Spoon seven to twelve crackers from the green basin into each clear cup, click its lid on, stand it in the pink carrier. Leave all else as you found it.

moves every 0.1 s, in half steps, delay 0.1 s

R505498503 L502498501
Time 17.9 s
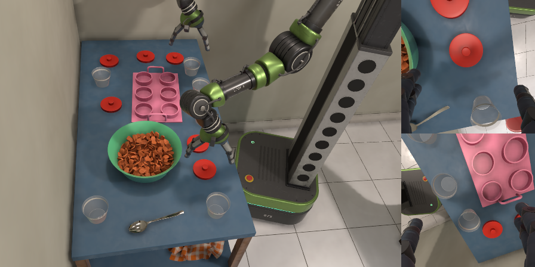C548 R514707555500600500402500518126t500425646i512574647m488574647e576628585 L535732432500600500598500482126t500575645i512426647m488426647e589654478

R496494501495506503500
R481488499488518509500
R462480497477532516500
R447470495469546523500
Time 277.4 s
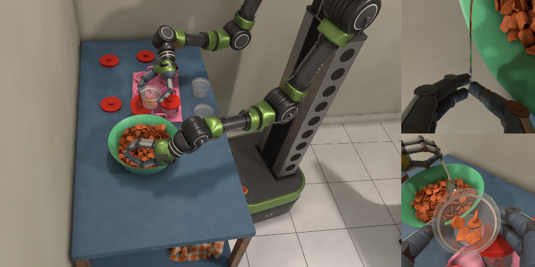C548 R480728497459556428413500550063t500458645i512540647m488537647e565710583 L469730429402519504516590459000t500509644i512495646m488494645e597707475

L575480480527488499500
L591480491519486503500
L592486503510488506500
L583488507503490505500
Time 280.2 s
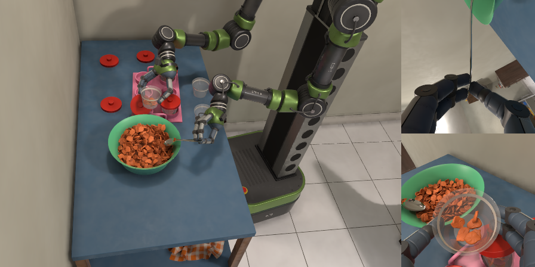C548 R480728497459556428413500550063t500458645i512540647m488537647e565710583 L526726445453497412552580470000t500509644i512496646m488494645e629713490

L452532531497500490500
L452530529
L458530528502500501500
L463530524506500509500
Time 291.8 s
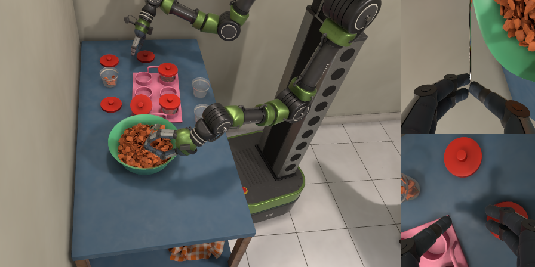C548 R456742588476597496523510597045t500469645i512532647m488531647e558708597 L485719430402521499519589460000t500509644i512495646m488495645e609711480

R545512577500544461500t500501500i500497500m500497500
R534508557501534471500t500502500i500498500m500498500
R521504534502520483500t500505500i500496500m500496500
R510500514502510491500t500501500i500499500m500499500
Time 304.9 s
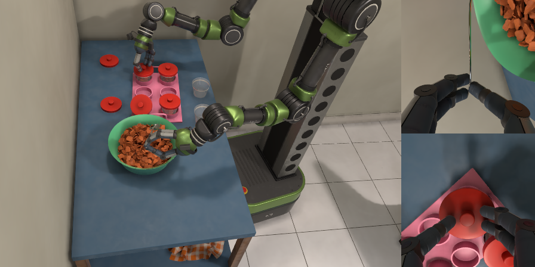C548 R467741558500600500550500587034t500474646i512525646m488526646e558708589 L485719430402521499519589460000t500509644i512495646m488495646e609711480

R524432496502480522500t500484499i500517500m500516500
R545440490504466538500t500477500i500524500m500523500
R565456487504456548500t500474500i500527500m500527500
R580474483505448552500
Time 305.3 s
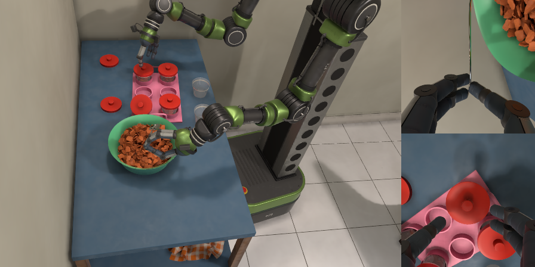C548 R471731557486599500538505592069t500456646i512543647m488542647e562709589 L484719430402521499519589460000t500509644i512495646m488495646e609711480

R591486485508446554500
R603494482510444553500m500504500
R613498481510444553500
R627504479509444551500
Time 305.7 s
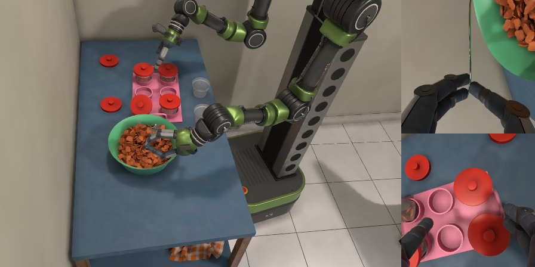C548 R486728554457590495505508600099t500441645i512558647m488558647e585713593 L485719430402521499519589460000t500509644i512495646m488495646e609711480

R640510480507442550500
R650518480503446545500
R656526480499450537500
R651532484495458530500
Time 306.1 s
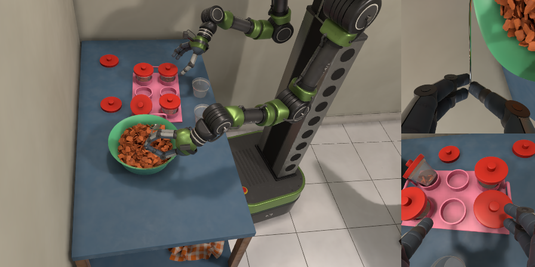C548 R512731550436574478468501595100t500441645i512558647m488558647e623706606 L485719430402520499519589460000t500509644i512495646m488495646e609711480

R639534487493466522500
R617530490493474514500
R591524493494480510500
R559516497495486505500
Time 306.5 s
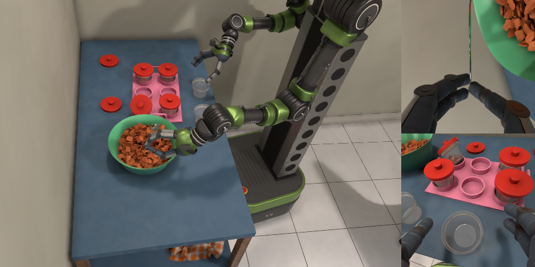C548 R531735548433566465453500589100t500441645i512558647m488558647e639696614 L485719430402520499519589460000t500509644i512495646m488495646e608711480

R531510498
hold
hold
hold
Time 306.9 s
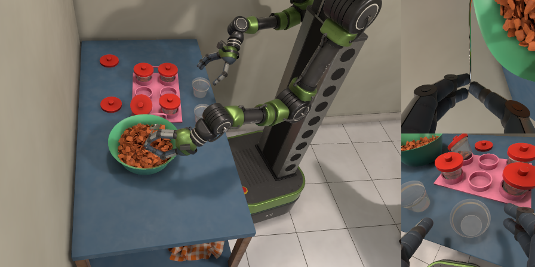C548 R537737547434564461449500586100t500441645i512558647m488558647e644692617 L485719430402521499519589460000t500509644i512495646m488495646e608711480

R495518497t500505500i500496500m500496500
R488538495i500495500
R481562490t500502500i500499500m500501500
R478572487t500505500i500496500m500497500
R478568487t500501500i500499500m500498500
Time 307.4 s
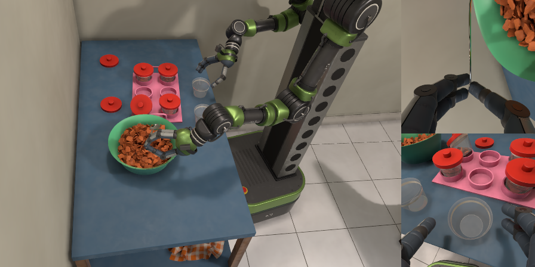C548 R535742546434564461449500586093t500445645i512555646m488555647e641694617 L485719430402521499519589460000t500509644i512495646m488495646e608711480

R483556490t500504500i500497500
R490536494t500499500i500499500
hold
hold
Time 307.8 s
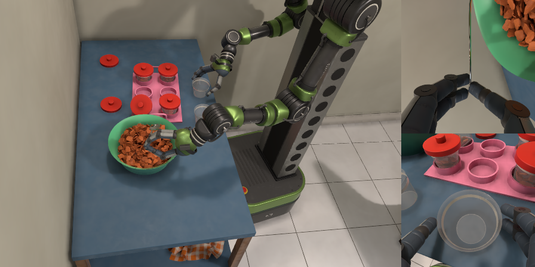C548 R531752544434564461449500586089t500447645i512553646m488554647e636697616 L484719430402521499519589460000t500509644i512495646m488495646e608711480

Rt500505500i500495500m500496500
Rm500495500
Ri500495500
Rt500505500i500495500m500495500
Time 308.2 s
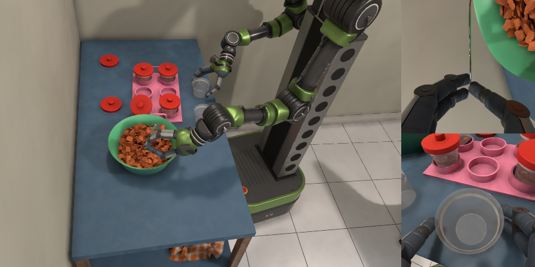C548 R531753544434564461449500586084t500449645i512550646m488551647e636698615 L485719430402521499519589460000t500509644i512495646m488495646e608711480

Rt500505500i500495500m500495500
Rt500505500i500495500m500495500
Rt500505500i500495500m500495500
Rt500505500i500495500m500495500
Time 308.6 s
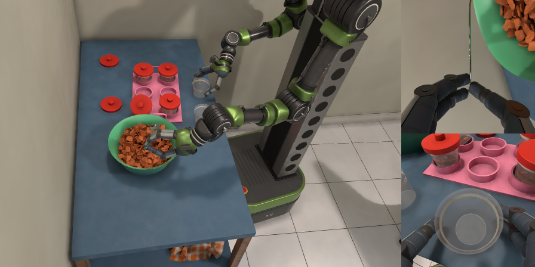C548 R531753544434564461449500586073t500455645i512544646m488546647e636698615 L485719430402521499519589460000t500509644i512495646m488495646e608711480

Rt500505500i500495500m500495500
Rt500500501i500500501m500495500
Rt500499500m500495500
Rm500495500
